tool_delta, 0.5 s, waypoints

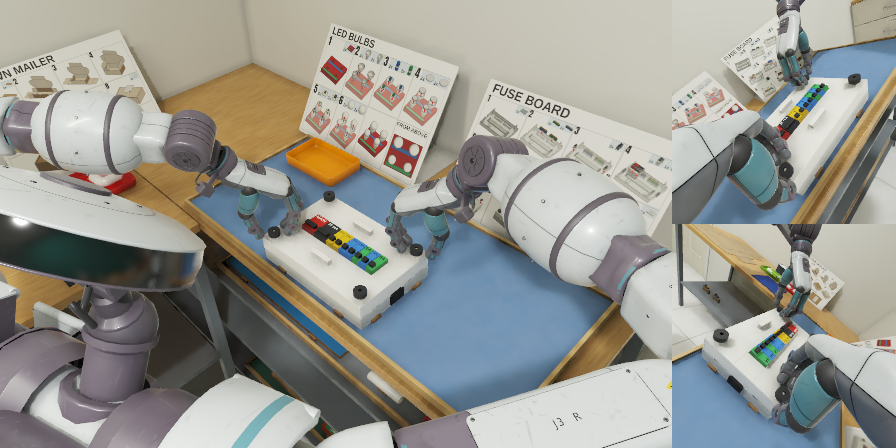R 113 730 779, 1 100 1, -83 0 56, 34, tips 21 30 153, 34 85 154, 9 85 154. L -170 729 850, -1 100 0, -94 -1 -34, 35, tips 21 -30 153, 34 -86 155, 9 -85 155. Camera 824, -4 65 76, 100 6 0

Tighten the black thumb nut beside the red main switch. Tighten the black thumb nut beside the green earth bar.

R499501501499501388495t500503500i500497500m500497500 L501500499500500407494t500496500i500504500m500504500
